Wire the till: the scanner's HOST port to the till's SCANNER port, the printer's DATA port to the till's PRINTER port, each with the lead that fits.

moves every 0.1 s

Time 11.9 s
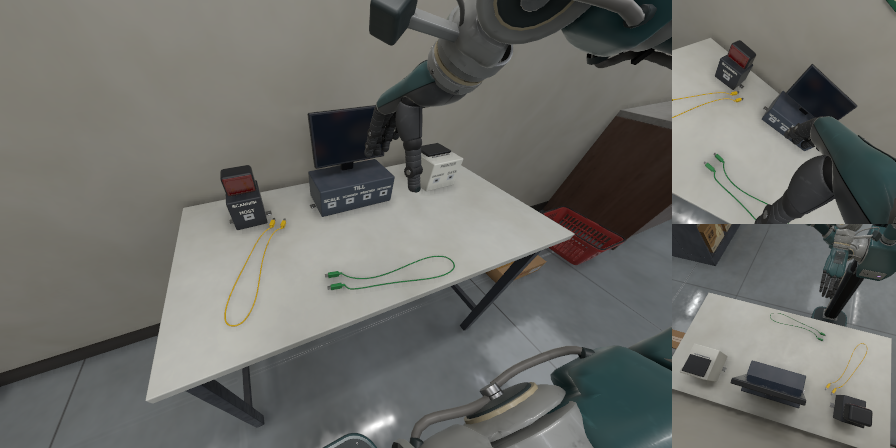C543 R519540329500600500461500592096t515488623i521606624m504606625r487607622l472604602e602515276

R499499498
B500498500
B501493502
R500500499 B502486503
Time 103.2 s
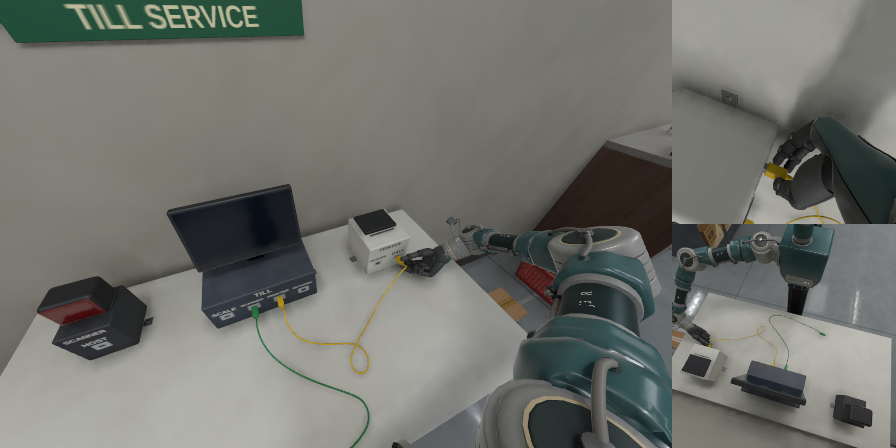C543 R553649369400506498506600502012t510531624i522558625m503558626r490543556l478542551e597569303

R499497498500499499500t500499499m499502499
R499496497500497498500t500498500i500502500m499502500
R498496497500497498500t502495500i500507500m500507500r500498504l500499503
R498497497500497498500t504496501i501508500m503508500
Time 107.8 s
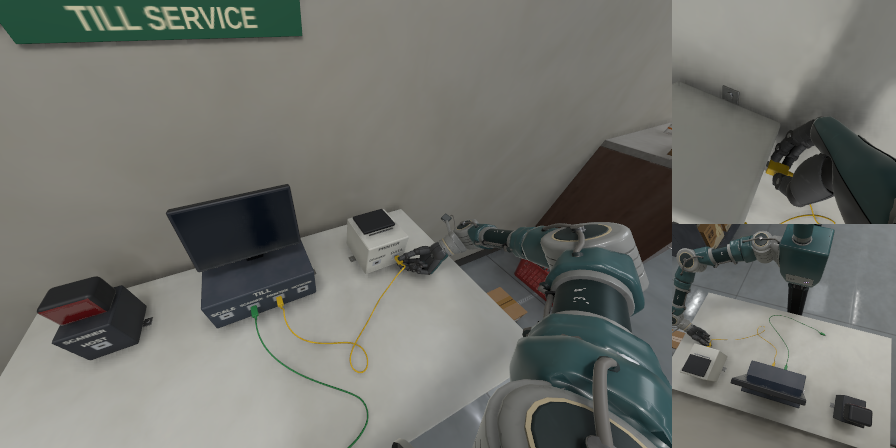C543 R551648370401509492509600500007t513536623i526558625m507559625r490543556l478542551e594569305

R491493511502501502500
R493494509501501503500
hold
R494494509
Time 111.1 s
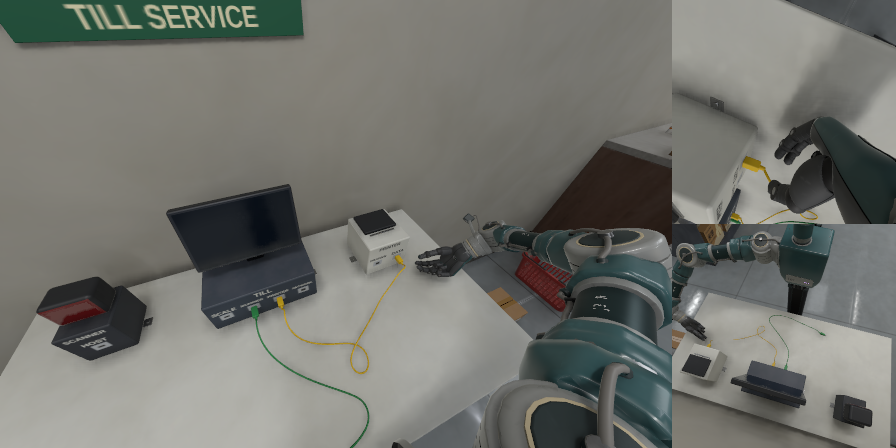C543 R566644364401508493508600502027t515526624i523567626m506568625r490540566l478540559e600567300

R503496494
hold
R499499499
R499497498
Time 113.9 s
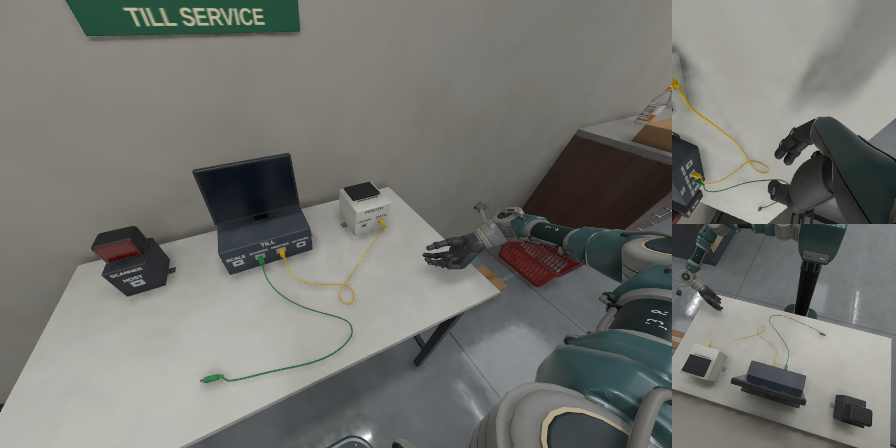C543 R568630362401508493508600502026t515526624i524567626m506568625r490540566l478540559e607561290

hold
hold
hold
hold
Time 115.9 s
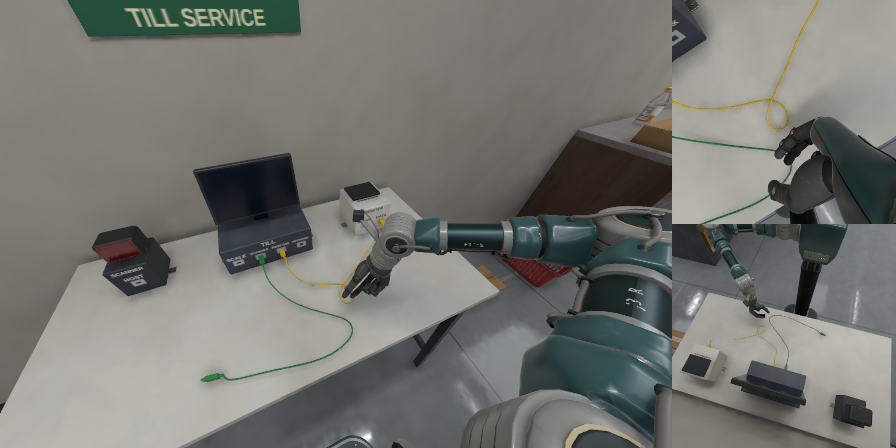C543 R504630327439567458538571559026t515526624i524567626m506568625r490540566l478540559e600558301

R460499478512486492500
R460500478513487493500
R459500478514487494500
R460500477514486494500e456499533
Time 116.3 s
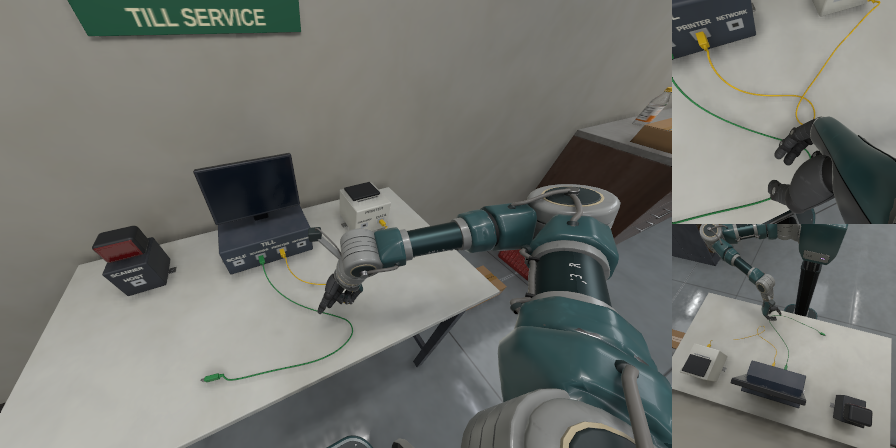C543 R489631318453580462531555578026t515526624i524567626m506568625r490540566l478540559e586558315

R460500477514486495500e449496533
R459500477514487495500
R458500476514487496500
R458501475514486497500
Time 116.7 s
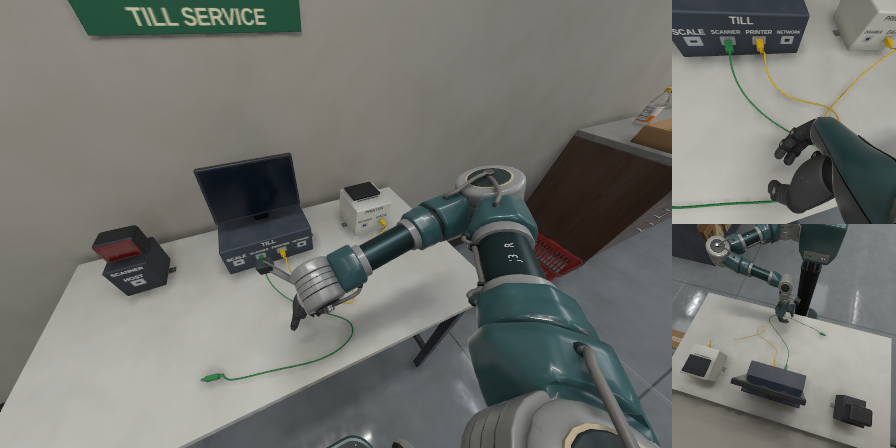C543 R473631309466589471518536591026t515526624i524567626m506568625r490540566l478540559e562557327

R457502475515486498500
R455503474515486498500
R453504472515487499500
R451504471515487500500
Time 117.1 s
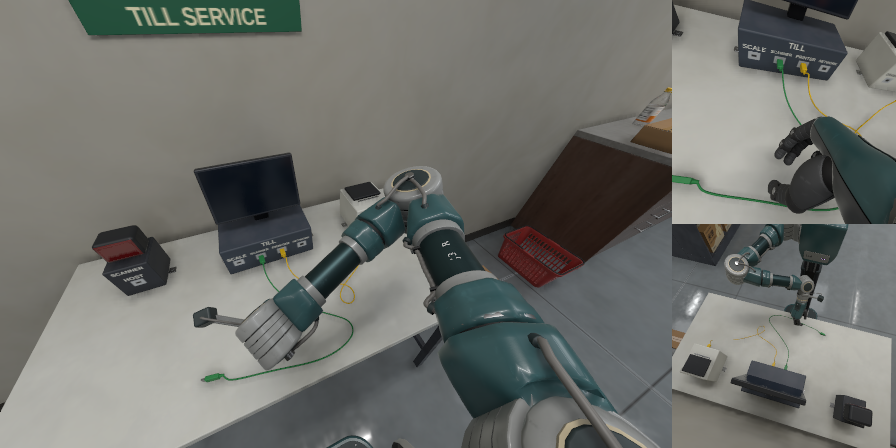C543 R455632299472595485500516599026t515526624i524567626m506568625r490540566l478540559e533560331

R450506471515487500500
R450508471513488501500
R451510472512489501500
R461513478509492501500
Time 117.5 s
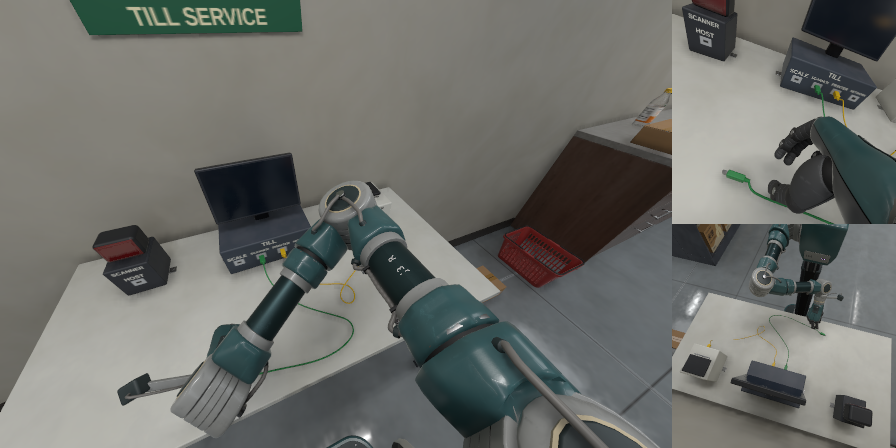C543 R435636289473596498483497599026t515526624i524567626m506568625r490540566l478540559e505565326

R472514485506494501500
R486509493503497501500
hold
hold
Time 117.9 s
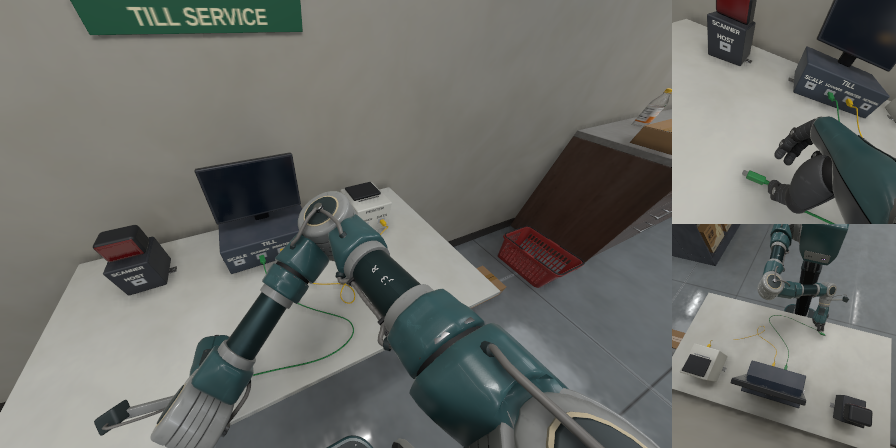C543 R430639287472596501480494598026t515526624i524567626m506568625r490540566l478540559e497567321

hold
R500500499
hold
R500501500
hold
R501501500
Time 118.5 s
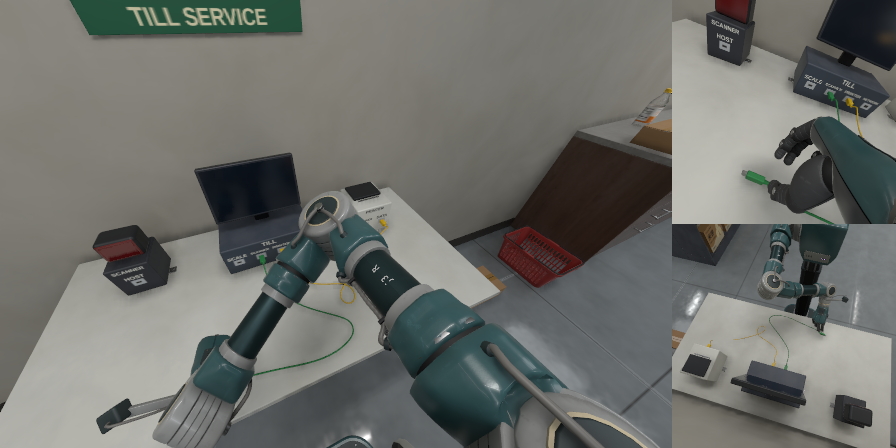C543 R430640287472596500480494598026t515526624i524567626m506568625r490540566l478540559e497567322

hold
R500500499
hold
R498506499
R494518499e501520497
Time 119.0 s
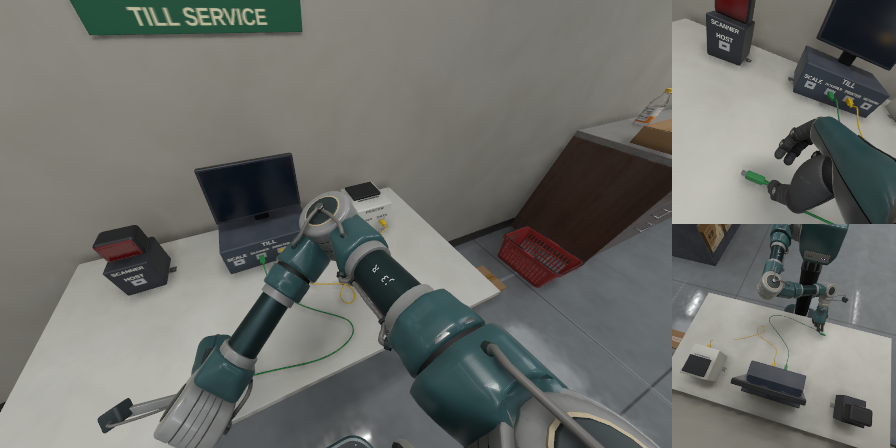C543 R430640287472596500480494598026t515526624i524567626m506568625r490540566l478540559e497568322

R492527499501499500500e502530495
R492529499501498500500e502530494
R493526498e504528494
R493522498e504525494
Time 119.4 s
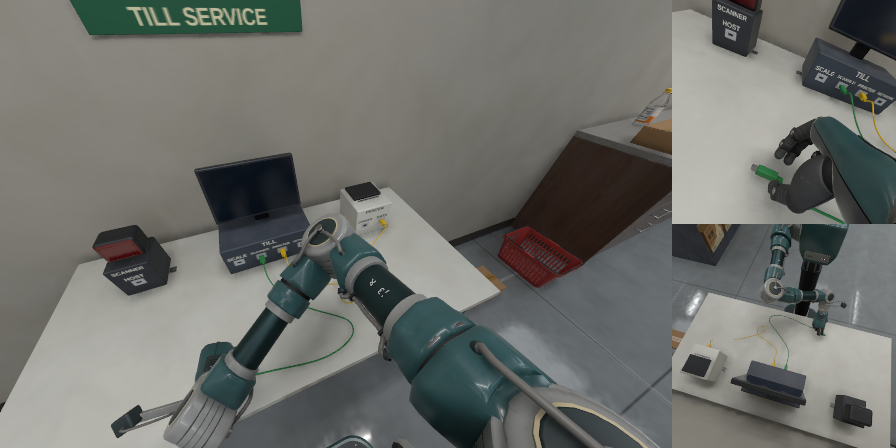C543 R427652287472596501478493597026t515526624i524567626m506568625r490540566l478540559e498580319

R495517499e503519495
R496513499e503515496
R498508499e503511497
R499504499
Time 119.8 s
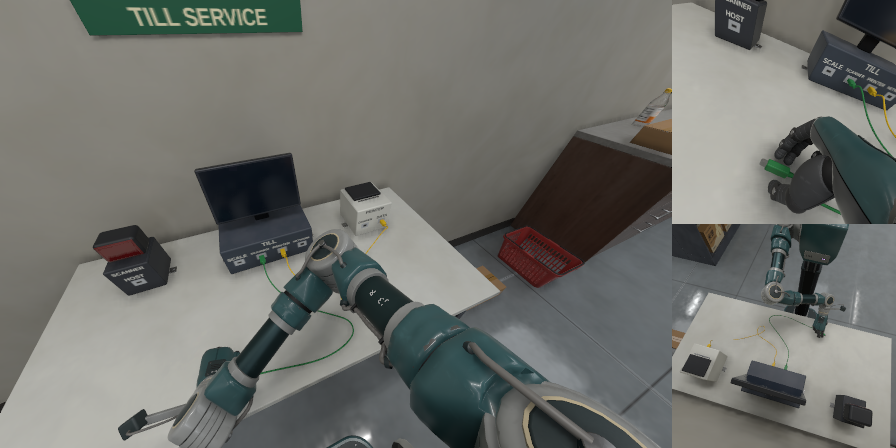C543 R425657287472596500478493597026t515526624i524567626m506568625r490540566l478540559e499587317

hold
hold
R500501500500500500500t500504500i500494500m500495500
hold
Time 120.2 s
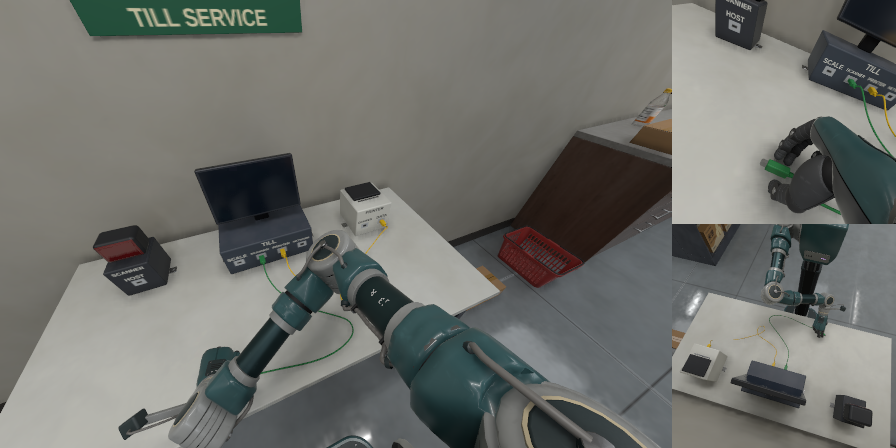C543 R425657287472596500478493597022t515528624i524565626m506565625r490540566l478540559e499587317

Ri500494500m500495500
Rt500504500i500494500m500495500
Ri500494500m500495500
Rt500504500i500494500m500495500
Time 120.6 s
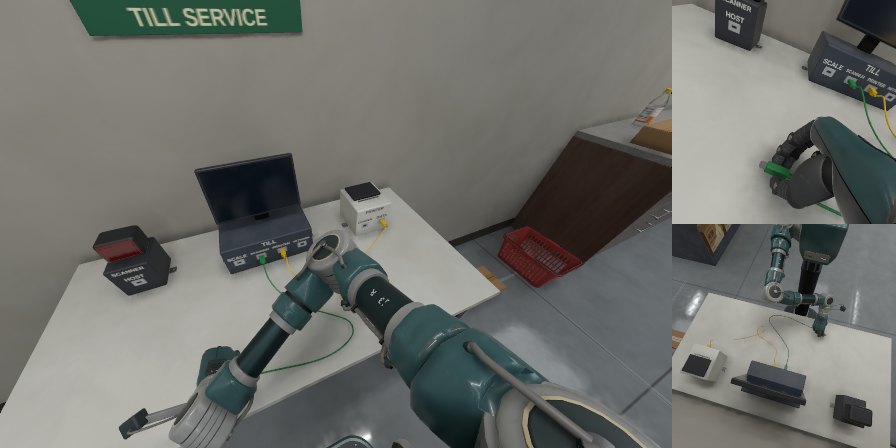C543 R425657287471596501478493597011t515532624i524557626m506560625r490540566l478540559e499587317

Rt500504500i500494499m500495500
Rt500504500i500494499m500495500
Rt500499500i500499499m500495500
R500500498t500502500i499498500m500499500
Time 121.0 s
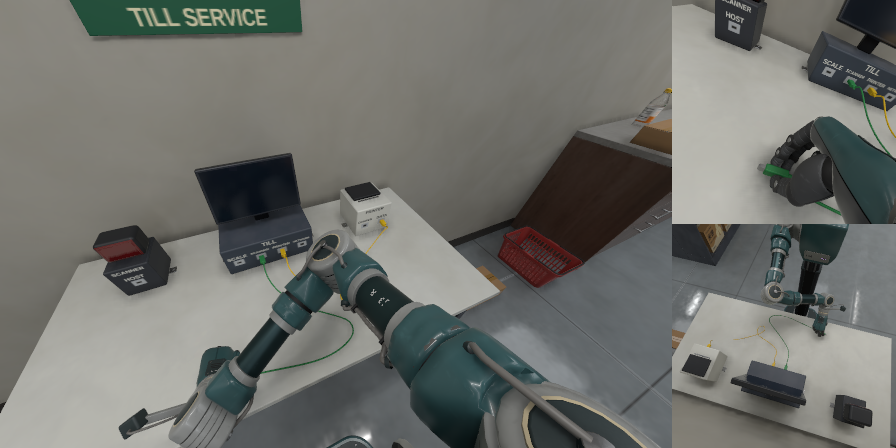C543 R425657287471596501478493597008t515532625i524554626m507556626r490540566l478540559e499587317

R500496498t501510497i499496498m499498498r500500499
R500491498t502518494i498492497m499495497r500500497l500500498
R500485499t502521492i498490496m499492496l501500497
R500481500t502513496i498493498m500495498r500500497
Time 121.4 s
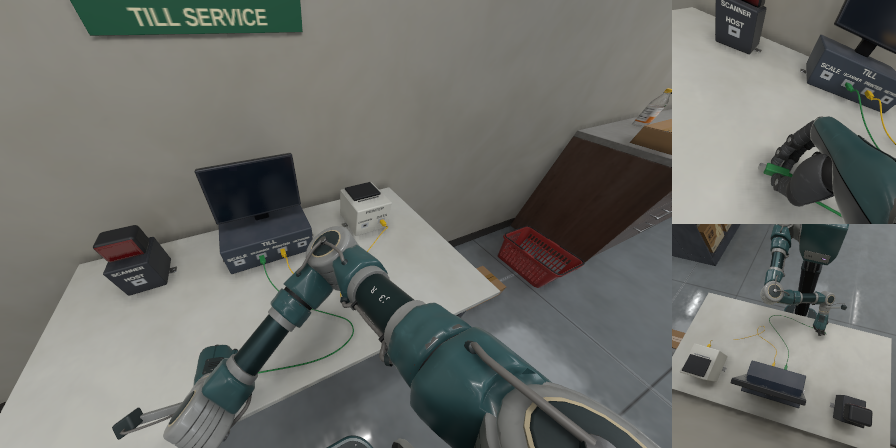C543 R425653287472596500478493597005t515535624i524554626m506556625r490540563l479540557e499585318

R500476500i498493497r500500497l501501498
R500473499i498492497m500494497r500500497l500500498
R500481499r500500497l500500498
R500492499
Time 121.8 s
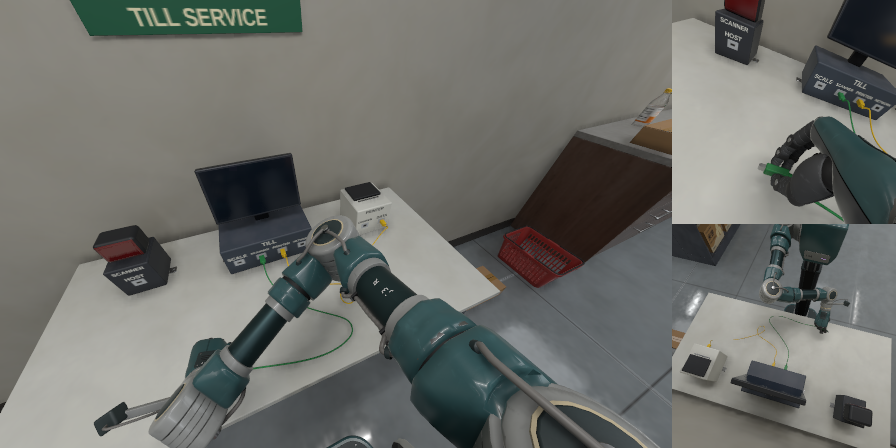C543 R425644287472596500478493597005t515535624i524554626m507556625r490540560l479540554e499580320

Rr500501497l500501498
hold
B501500500
Ri498493497m499495498r499501498l500501498 B507503500
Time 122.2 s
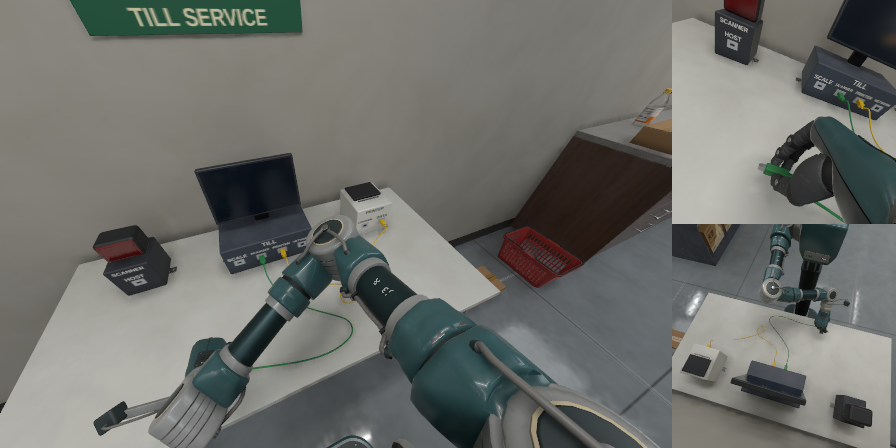C543 R425644287472596500478493597005t515535624i524554626m507556625r490541558l479541553e499579320

B517509500
B530517500
Rr500502499 B540523500
B547526500
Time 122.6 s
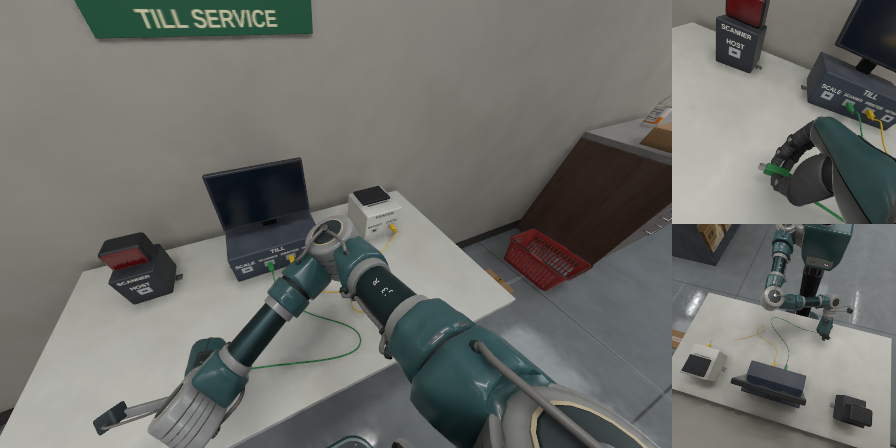C543 R424644287472596500478493597005t515535624i524554625m506556625r490543556l478542551e500580319

B548527501
B546525501
B540522500
B531517500
